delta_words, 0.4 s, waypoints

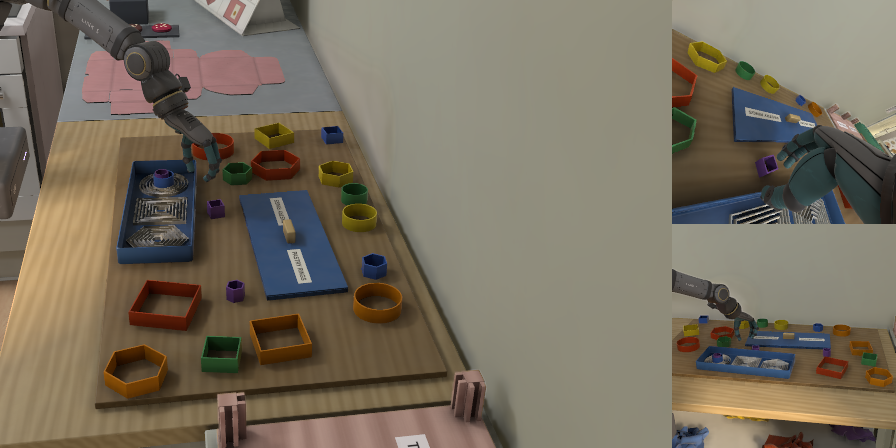R -225 711 1413, 0 100 1, 81 1 -59, 35, tips 13 16 104, 18 63 105, 3 63 105. Base. Camera 1661, 2 50 87, 100 -3 0

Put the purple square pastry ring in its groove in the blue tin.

R right 26 down 5 near 23 tipnear 1 cw 28 open 1t500500500i500500500m500500500 B500500500
